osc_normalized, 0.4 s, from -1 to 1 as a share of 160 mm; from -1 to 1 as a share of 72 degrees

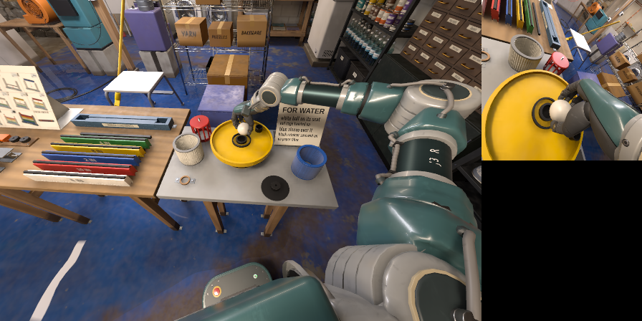R 594 -186 158, 0 0 -100, 86 51 -1, 46, tips 15 15 124, 21 75 126, 4 76 125, -12 70 122, -27 71 109. Base. Camera 125 -27 598, 58 -18 -80, -31 -95 0

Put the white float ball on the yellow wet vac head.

[-0.004, 0.034, -0.039, 0.000, 0.000, 0.000, 0.35, 0.000, 0.000, 0.000, 0.000, 0.000, 0.000, 0.000, 0.000, 0.000, 0.000, 0.000, 0.000, 0.000, 0.000, 0.000, 0.000, 0.000, 0.000]
